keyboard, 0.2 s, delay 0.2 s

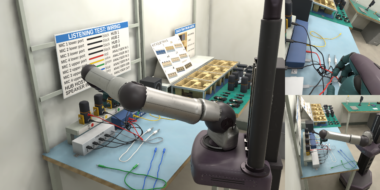R -167 536 1278, -10 98 16, 87 1 48, 11, tips 17 28 106, 18 65 108, 7 43 74, -10 40 66, -22 39 59. Base. Camera 729, -2 35 94, 100 4 0

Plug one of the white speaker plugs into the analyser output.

> d34 f7 w11 e12
